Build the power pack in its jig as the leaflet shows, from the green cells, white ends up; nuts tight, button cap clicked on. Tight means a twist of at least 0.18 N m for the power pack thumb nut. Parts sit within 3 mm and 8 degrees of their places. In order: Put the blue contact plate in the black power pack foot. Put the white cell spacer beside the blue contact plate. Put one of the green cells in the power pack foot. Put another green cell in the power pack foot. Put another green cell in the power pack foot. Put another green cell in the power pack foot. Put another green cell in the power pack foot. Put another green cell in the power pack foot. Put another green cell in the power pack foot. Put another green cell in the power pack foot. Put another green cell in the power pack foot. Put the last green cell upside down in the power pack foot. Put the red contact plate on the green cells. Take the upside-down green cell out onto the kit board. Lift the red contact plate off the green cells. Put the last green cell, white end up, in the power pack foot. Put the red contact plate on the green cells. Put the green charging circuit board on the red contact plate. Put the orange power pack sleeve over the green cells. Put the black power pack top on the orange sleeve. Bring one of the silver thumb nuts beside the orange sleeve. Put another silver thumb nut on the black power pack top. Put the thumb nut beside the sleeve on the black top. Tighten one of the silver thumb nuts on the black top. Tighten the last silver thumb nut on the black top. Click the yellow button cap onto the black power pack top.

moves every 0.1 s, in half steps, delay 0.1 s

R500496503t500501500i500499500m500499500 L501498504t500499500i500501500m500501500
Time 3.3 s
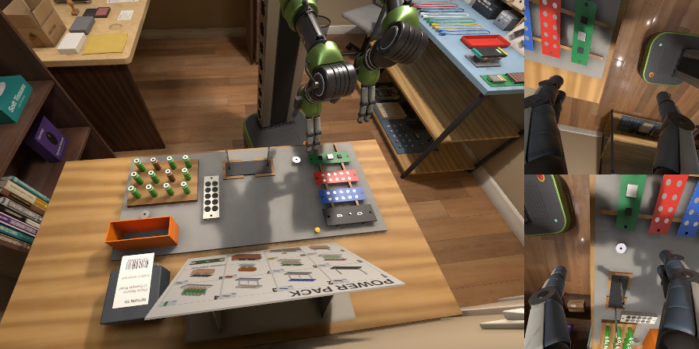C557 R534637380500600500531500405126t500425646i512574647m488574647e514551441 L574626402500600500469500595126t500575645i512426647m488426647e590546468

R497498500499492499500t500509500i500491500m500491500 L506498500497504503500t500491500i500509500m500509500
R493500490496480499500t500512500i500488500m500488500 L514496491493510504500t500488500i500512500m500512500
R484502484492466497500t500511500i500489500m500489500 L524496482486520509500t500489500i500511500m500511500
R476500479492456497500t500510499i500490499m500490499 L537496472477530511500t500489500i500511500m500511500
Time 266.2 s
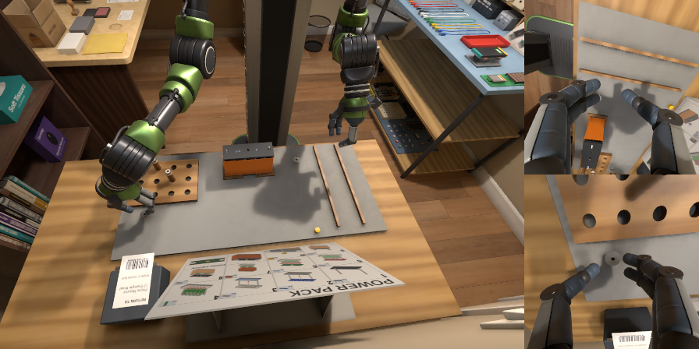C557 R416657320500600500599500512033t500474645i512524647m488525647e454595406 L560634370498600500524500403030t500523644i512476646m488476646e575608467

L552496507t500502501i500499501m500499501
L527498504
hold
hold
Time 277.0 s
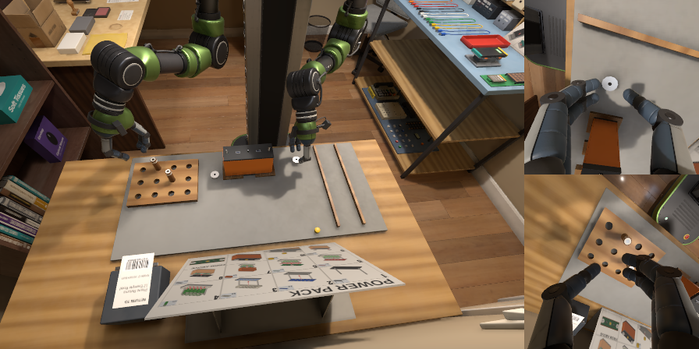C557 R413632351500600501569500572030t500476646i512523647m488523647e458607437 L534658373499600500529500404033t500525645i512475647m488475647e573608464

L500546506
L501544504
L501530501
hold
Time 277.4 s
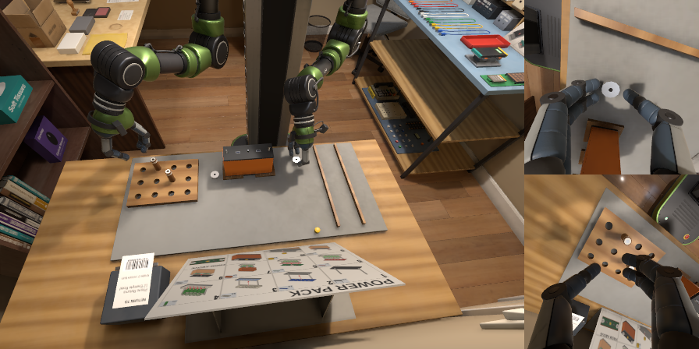C557 R413632351500600501569500572030t500476646i512523647m488523647e458607437 L534664373500600500530500405033t500525645i512475647m488475647e573608464

L501504501
Lt500496500i500505500m500505500
Li500506500
Lt500496500m500505500
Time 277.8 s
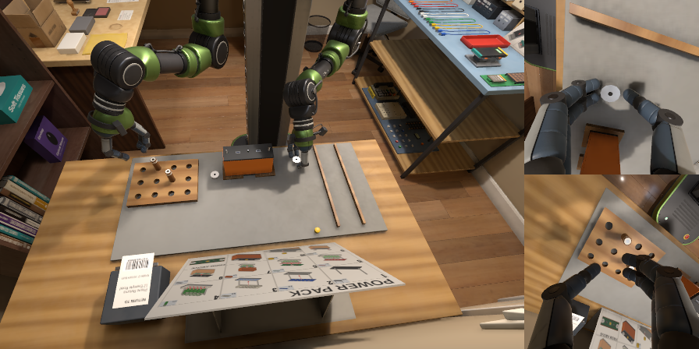C557 R413632351500600501569500572030t500476646i512523647m488523647e458607437 L534666373500600500530500405031t500525645i512476647m488476647e573608464

Lt500496500i500506500m500505500
Lt500496500m500505500
Lt500499500i500502500m500501500
Lt500497499i500504498m500502499
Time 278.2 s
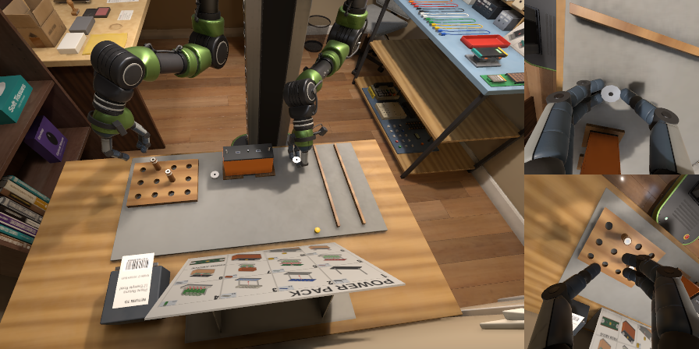C557 R413632351500600501569500572030t500476646i512523647m488523647e458607437 L534666373500600500530500405021t500520646i512482647m488483647e573608464

Lt500494497i500506497m500504498
L501496501
L501480501t500493498i500507498m500505499
L500456503t500495499i500506499m500504499
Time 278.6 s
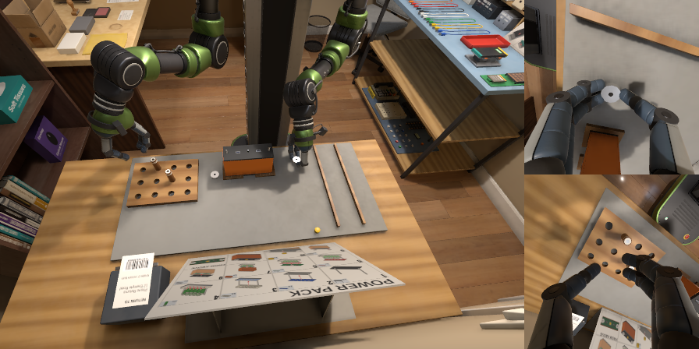C557 R413632351500600501569500572030t500476646i512523647m488523647e458607437 L534666373500600500530500405019t500519645i512483646m488483646e573608464

L500420503
L499390501
L492372500
L479370496t500493498i500506498
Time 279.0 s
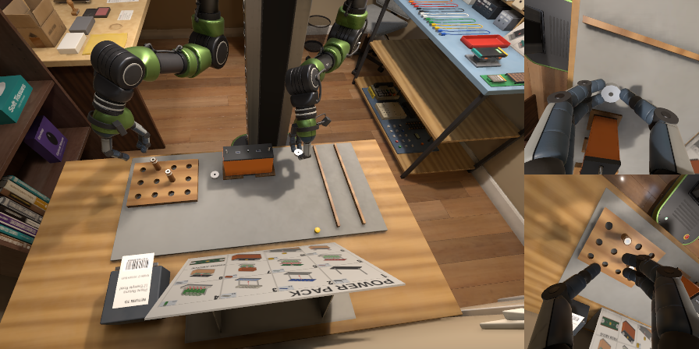C557 R413632351500600501569500572030t500476646i512523647m488523647e458607437 L533653373500600500530500405019t500519645i512483647m488483646e573608464

L448390490i500507498m500505499
L415418480t500492497i500507497m500506498
L388452474
L381478472t500495499i500505498m500503499
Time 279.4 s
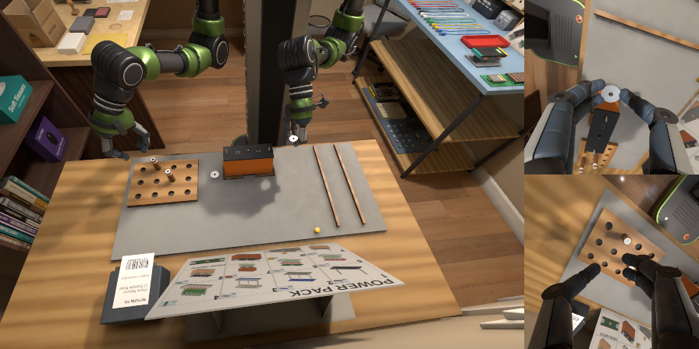C557 R413632351500600501569500572030t500476646i512523647m488523647e458607437 L524636371500600500530500405018t500519645i512483647m488484646e568608457

L402500476
L432514486
L465516493t500494498i500506498m500504498
Li500505498m500503499
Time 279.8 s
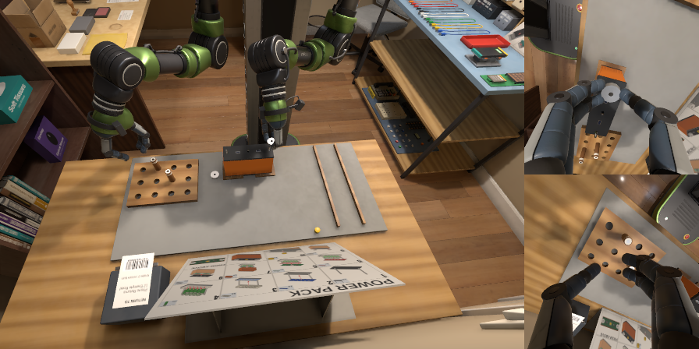C557 R413632351500600501569500572030t500476646i512523647m488523647e458607438 L509636367501600500530500405019t500519645i512483647m488484646e558605447

L499504501
L501502501
Lm500504499
hold
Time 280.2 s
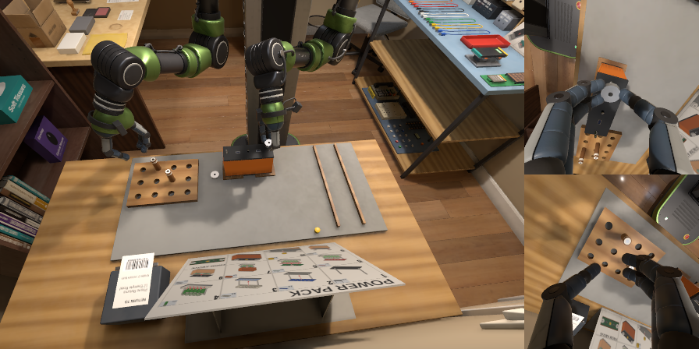C557 R413632351500600501569500572030t500476646i512523647m488523647e458607438 L508637367500600500530500405019t500519645i512483646m488483646e557605446

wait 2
L503500503
L503502503
L503504503
L503506503
hold
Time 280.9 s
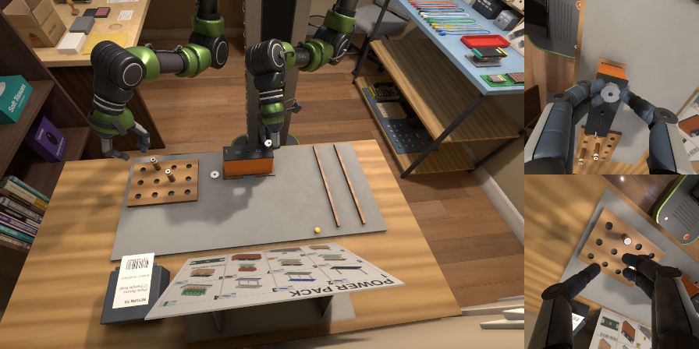C557 R413632351500600501569500572030t500476646i512523647m488523647e458607438 L508638367500600500530500405019t500519645i512482646m488483646e557605446

hold
L501500501
hold
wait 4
L501500501
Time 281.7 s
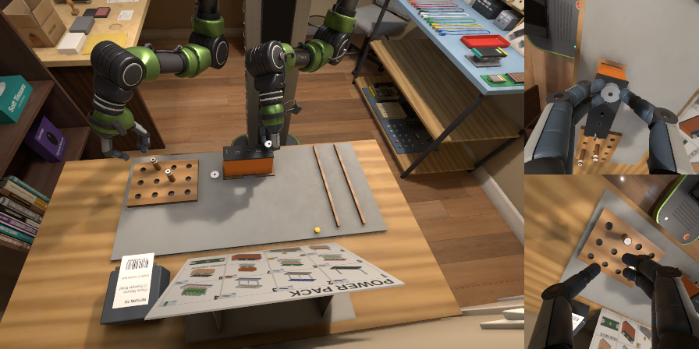C557 R413632351500600501569500572030t500476646i512523647m488523647e458607438 L508638367500600500530500405019t500519645i512482646m488483646e557605447

L501504501
L501506501
L501508504
L501510504
L501514504
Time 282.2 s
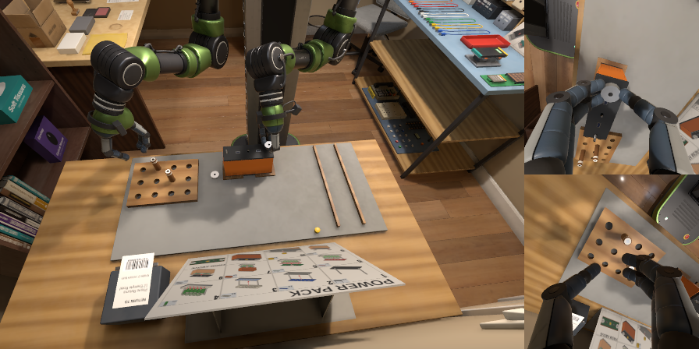C557 R413632351500600501569500572030t500476646i512523647m488523647e458607438 L508639366500600500530500405019t500519645i512482646m488483646e557605447

L501510501
hold
hold
hold
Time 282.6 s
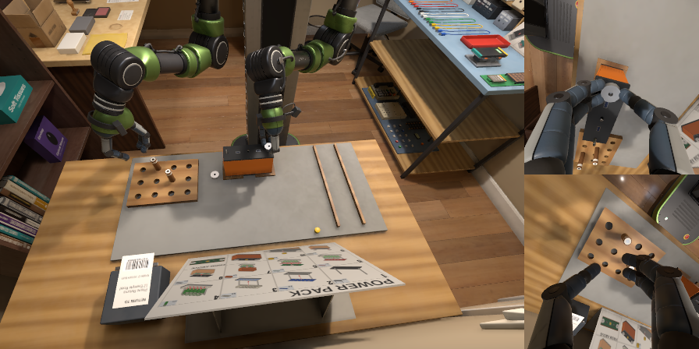C557 R413632351500600501569500572030t500476646i512523647m488523647e458607438 L508641367500600500530500405019t500519645i512482646m488483646e558605447

R501498516 Lt500496499i500504499m500503499
R499498533500504500500 L499496501t500499500i500502500m500501500
R496498558500508500500 L494480500t500501500i500499500m500499500
R493498575500510500500 L483466497499502501500t500502500i500498500m500498500
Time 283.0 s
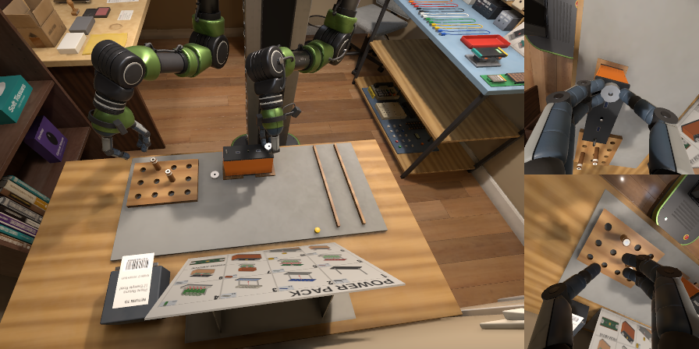C557 R413632352500600501569500572030t500476646i512523647m488523647e459607439 L508641367500600500530500405019t500519645i512482647m488483646e558605447

R492498574500510500500 L448464490499506501500t500503500i500497500m500496500
R493498561500508500500 L414476482500512500500t500505500i500496500m500495500
R496498538 L384490475500514500500i500496500m500494500
L370494469500516500500
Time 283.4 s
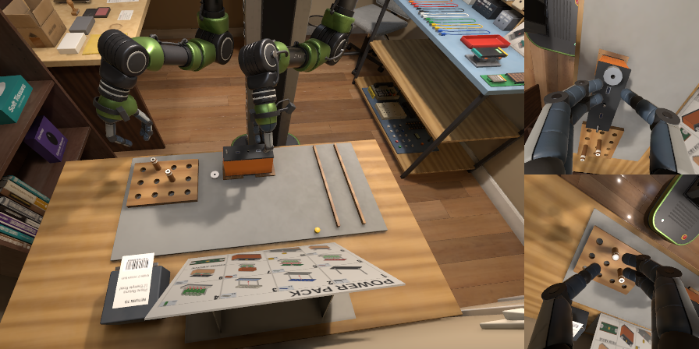C557 R411632364500600500573500568030t500476646i512523647m488523647e462608447 L501637365500600500528500404026t500522645i512479647m488480647e553603443

R501500507 L367496469499516501500
L367498469499516501500t500501500
L374512474500516503500i500499500
L388532476500514503500
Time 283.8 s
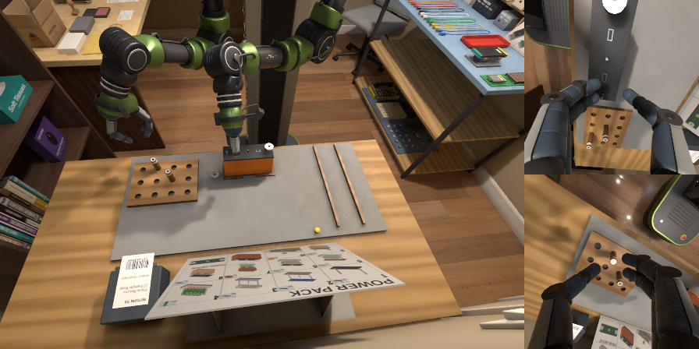C557 R411632366500600501574500567030t500476646i512523647m488523647e463608448 L479636359500600500519500402032t500525645i512476647m488476647e539596434

L422568485
L458598492
L486602500497502503500
L499584501
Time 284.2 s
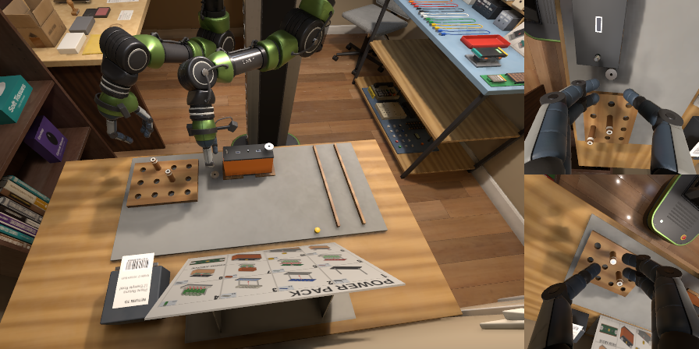C557 R411632366500600501574500567030t500476646i512523647m488523647e463608448 L464645356500600500513500401033t500526645i512475647m488475647e529587428

L503552503
L503526503
L503510503
hold
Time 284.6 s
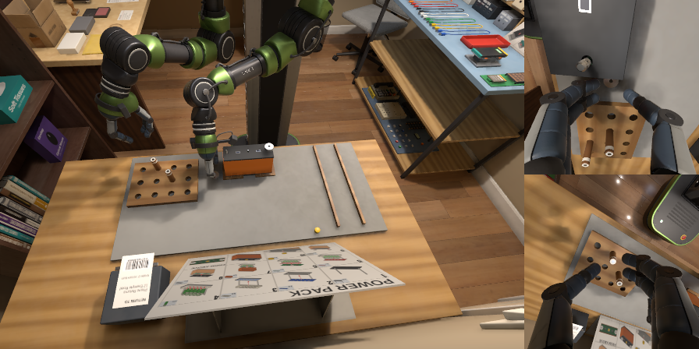C557 R411632366500600501574500567030t500476646i512523647m488523647e463608448 L463656356499600499512499401033t500526645i512475647m488475647e528587428

hold
hold
hold
L503512500
L504524501501500499500
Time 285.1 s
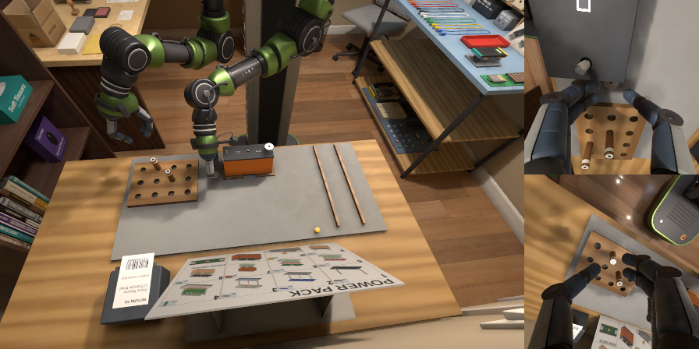C557 R411632366500600501574500567030t500476646i512523647m488523647e463608448 L464657356499600499512499401033t500526645i512475647m488475647e528587428

L504536501
L504540501
L504538501
L503532503
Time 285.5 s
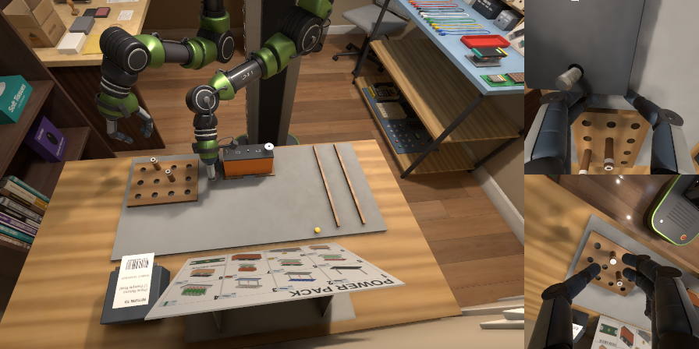C557 R411632366500600501574500567030t500476646i512523647m488523647e463608448 L464662356500600500512500401033t500526645i512475647m488475647e527585427

L503520503
hold
L501502501
Lt500496500i500505500m500504500
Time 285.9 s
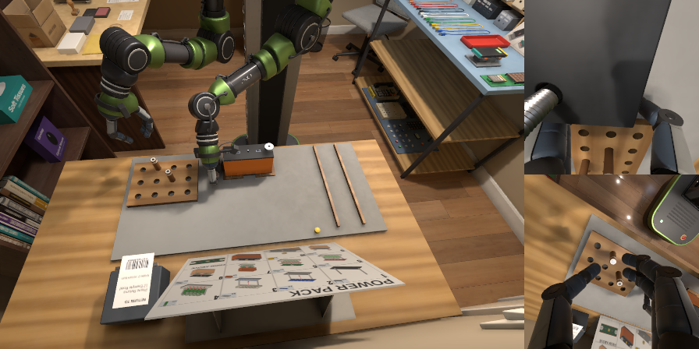C557 R411632366500600501574500567030t500476646i512523647m488523647e463608448 L464666356500600500512500401033t500526645i512475647m488475647e526584426

Li500506500m500505500
Lt500496500m500505500
Lt500496500i500506499m500505500
Lt500496500i500506499m500505500
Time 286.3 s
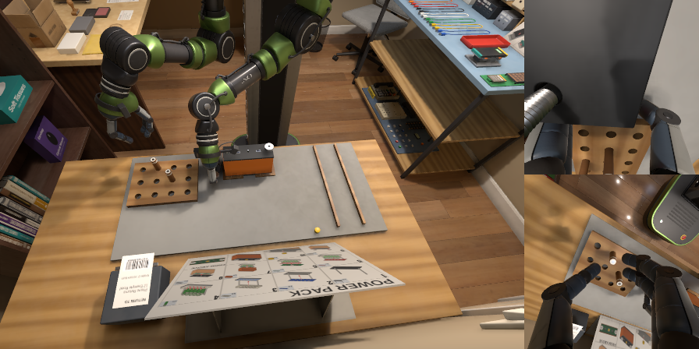C557 R411632366500600501574500567030t500476646i512523647m488523647e463608448 L464666356500600500512500401026t500522645i512478647m488480647e525584426

Lt500496500
Lt500498499i500503499m500502499
Lt500495498i500504498m500504498
L503496503t500493497i500506498m500506498
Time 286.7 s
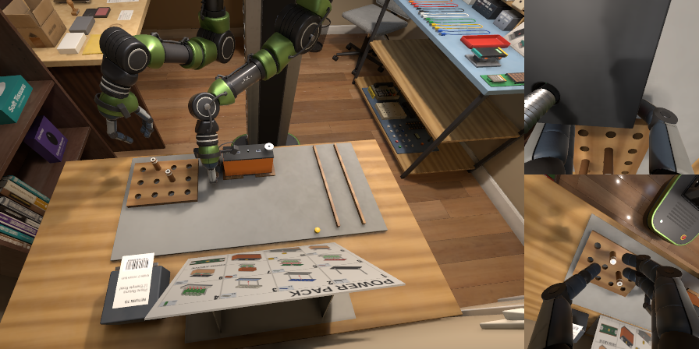C557 R411632366500600501574500567030t500476646i512523647m488523647e463608448 L464666356500600500512500401020t500519645i512482647m488482647e526584426

L503478503
L503454503t500493497m500506498
L501418501t500493498i500506498
L503390503
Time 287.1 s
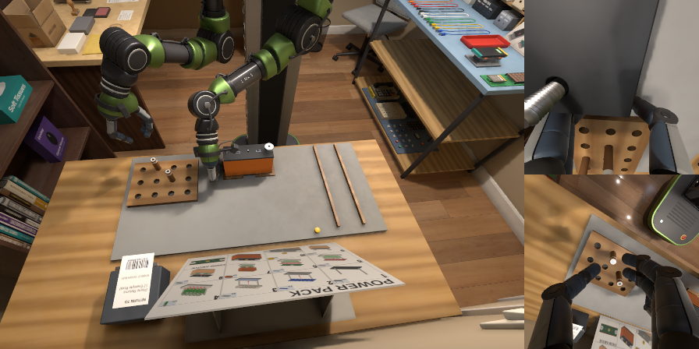C557 R411632366500600501574500567030t500476646i512523647m488523647e463608448 L464664355500600500512500401018t500518644i512482646m488483646e527585427

L503368503
L510366507
L535386524
L562422539
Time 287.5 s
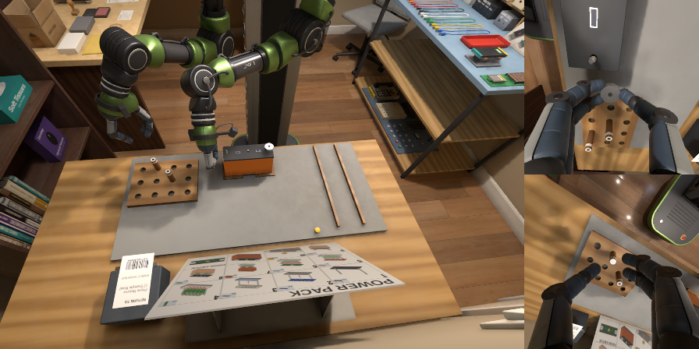C557 R411632366500600501574500567030t500476646i512523647m488523647e463608448 L464645356499600499512499401018t500518645i512483646m488483646e529588429

L569466544
L557498534
L534512520
hold
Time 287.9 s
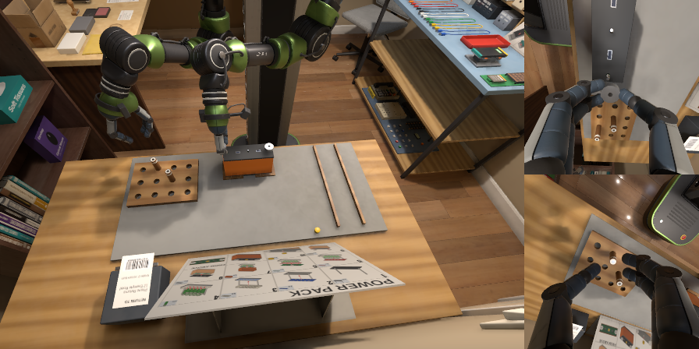C557 R411632366500600501574500567030t500476646i512523647m488523647e463608448 L474636361499600499512499401018t500518645i512483646m488483646e537595434

L504506504
L501502501
hold
hold
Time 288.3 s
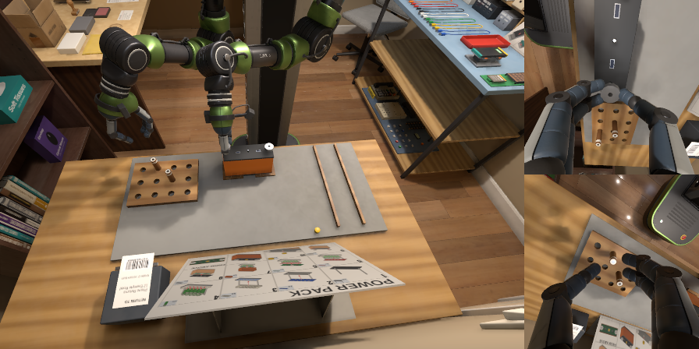C557 R411632366500600501574500567030t500476646i512523647m488523647e463608448 L475638362500600500512500401018t500518645i512483646m488483646e538596435

hold
hold
L501500504
L501502504
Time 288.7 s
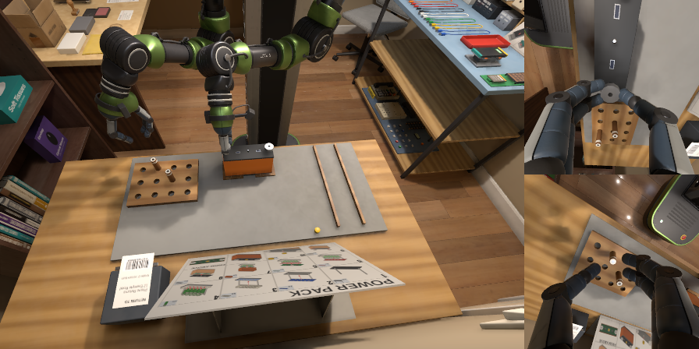C557 R411632366500600501574500567030t500476646i512523647m488523647e463608448 L475638362500600500512500401018t500518645i512483646m488483646e538596435

L501504504
L500504503
L500504503
hold
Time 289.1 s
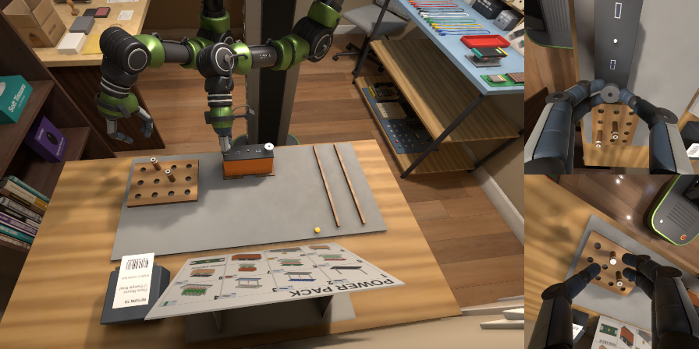C557 R411632366500600501574500567030t500476646i512523647m488523647e463608448 L475638362500600500512500401018t500518645i512483646m488483646e538596436

hold
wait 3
L501500501
hold
hold
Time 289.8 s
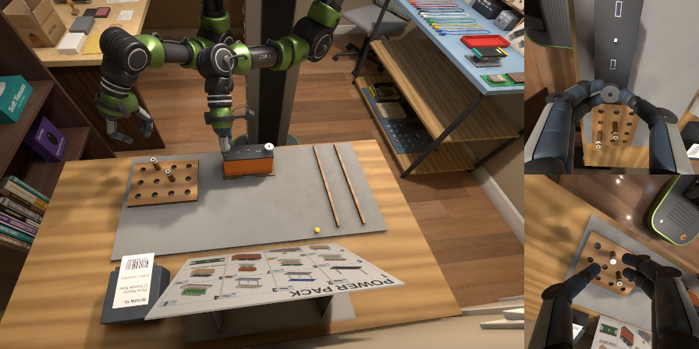C557 R411632366500600501574500567030t500476646i512523647m488523647e463608448 L475639362500600500512500401018t500518645i512483646m488483646e538596436

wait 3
L500500503
L500502503
L500504503
L501506501
L501510501
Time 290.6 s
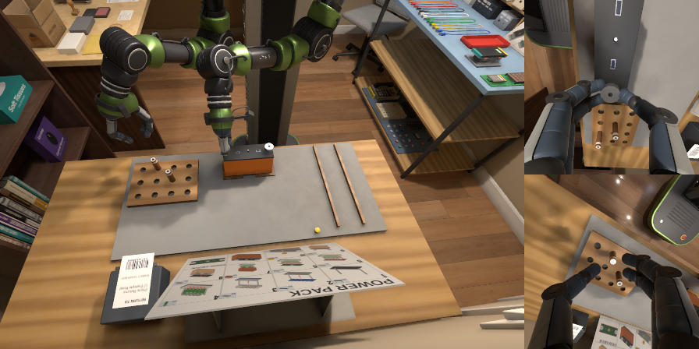C557 R411632366500600501574500567030t500476646i512523647m488523647e463608448 L475639362500600500512500401018t500518645i512483646m488483646e538596436

L501514501
hold
hold
hold
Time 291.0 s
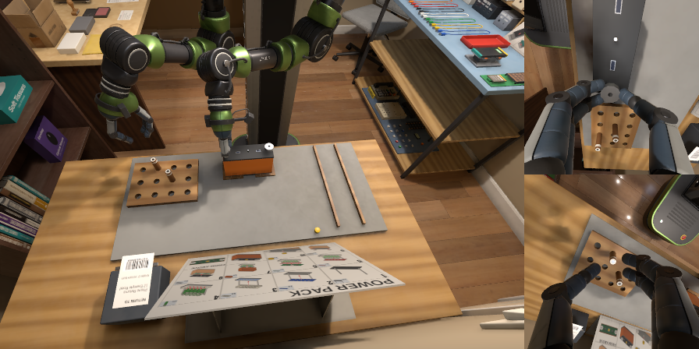C557 R411632366500600501574500567030t500476646i512523647m488523647e463608448 L475641362500600500512500401018t500518645i512483646m488483646e538596436

L500500503
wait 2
Lt500497499i500503499m500503499
Lt500499500i500500501m500500501
Lt500502500i500498500m500498500
Lt500503500i500497500m500497500
Lt500503500i500497500m500497500
L501498501i500498500
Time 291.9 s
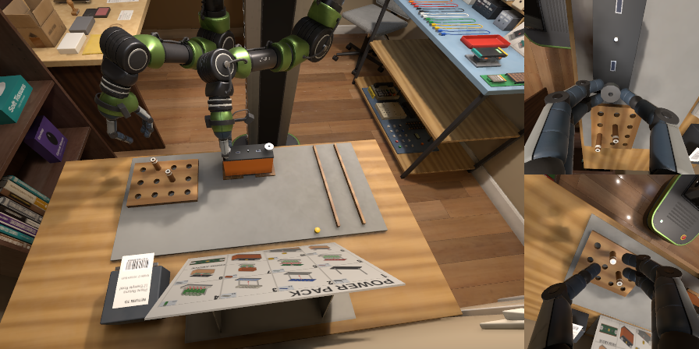C557 R411632366500600501574500567030t500476646i512523647m488523647e463608448 L475642362500600500512500401022t500520645i512481646m488482646e538596436

hold
Li500499500m500498500
L506490503t500501500i500499500m500498500
L508474503i500499500m500498500
L533464504t500501500i500499500m500498500
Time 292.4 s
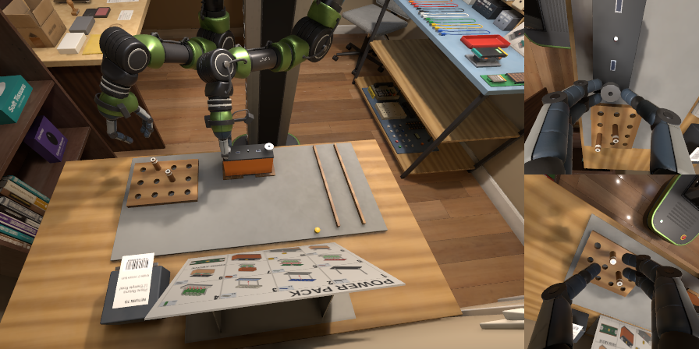C557 R411632366500600501574500567030t500476646i512523647m488523647e463608448 L475642362500600500512500401026t500522645i512479646m488479647e538596436

L568466508
L605478511t500501500
L626486512
L633490514
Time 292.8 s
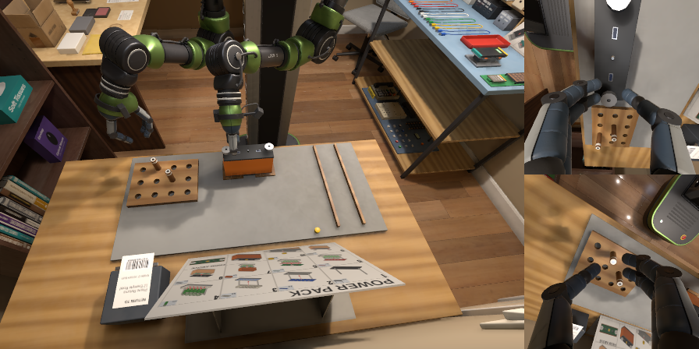C557 R411632366500600501574500567030t500476646i512523647m488523647e463608448 L483637363499600500512500401029t500523645i512478646m488477647e544599438

L636492514
L634494515
L636494514
L636494514
